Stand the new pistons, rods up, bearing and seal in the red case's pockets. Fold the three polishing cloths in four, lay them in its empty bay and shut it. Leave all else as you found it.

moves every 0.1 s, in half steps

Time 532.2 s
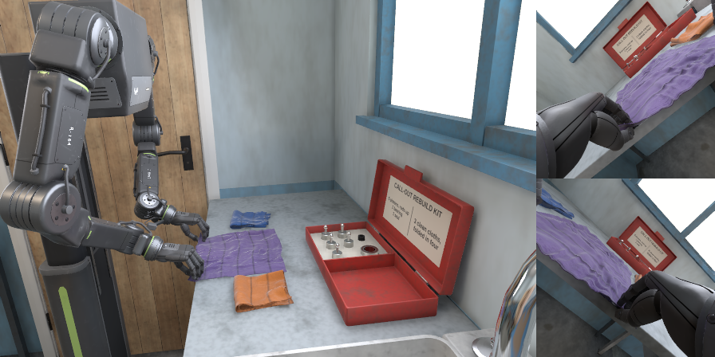C516 R447625462538593504592462509003t513532605i518547607m503549606r490543602l476544592e401550397 L442625513537593503408538490000t514464601i518452604m503450604r490453602l477452592e393545566

Rt499505500i500497499m500494499r500495500l501496500 Lt501492497i500507498m500502500r500501500l500501500
Rt499506499m500493499 Lm500502500r500501500
Rt500507499m500498499 Lt501491497i500508498m500502500r500501500l500501500
Rt501507497i499494498m501496498 Lm500503499r500502500l500501500
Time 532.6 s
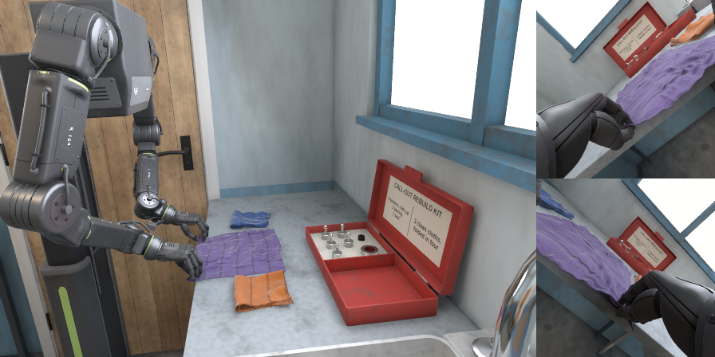C516 R447625462538593504592462509000t512534605i518546606m503547607r490539602l477540592e401550397 L442625513537593503408538490000t514464602i518452604m503451604r490454602l477453592e393545566

R498506498500498502500t501514495i499490497m501494497 Lt501490496i499508497l500501500
Rt502519492i498486495m501492497 Li499509497m501503499r500502500l500502500
Rt502520491 Lt501489496
hold
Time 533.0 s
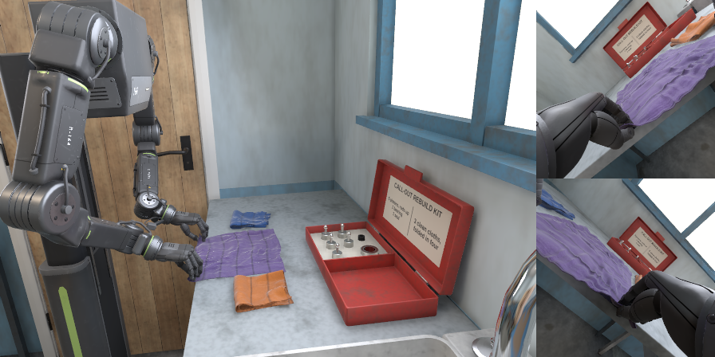C516 R447625462537593504592462509000t512535605i516546606m504547606r490538602l477540592e401549397 L442625513537593503408538490000t513463603i517452605m504452604r490457602l477455592e393545566

Lm500503499
Lt501489495i500510496r500501500l500501500
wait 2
Lm500503499
hold
R502500498500500502500 L502496500500502502500
R504494500498500504500 L502490500500502504500
R506486500498500506500 L506482500500500506500
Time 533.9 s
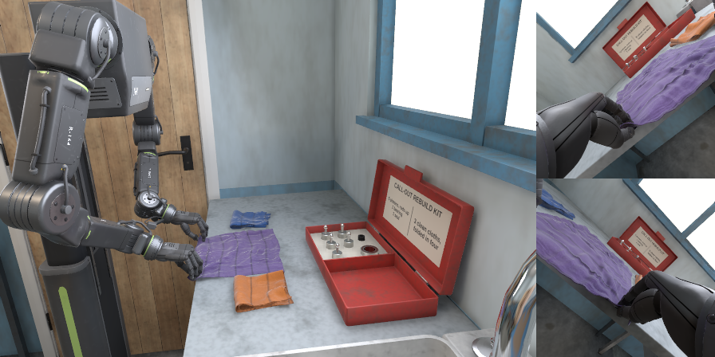C516 R447625462537593504593463510000t512536605i516546606m504546606r490538602l477540592e401549397 L442625513537593503407537491000t514463602i519452605m503454604r490458602l477456592e393544566

R508478502498500508500 L506476500500500508500
R508474500500500508500 L508474502498500508500
R508474500500500508500 L508474504498500508500
R508476500498500508500 L508474502498500508500
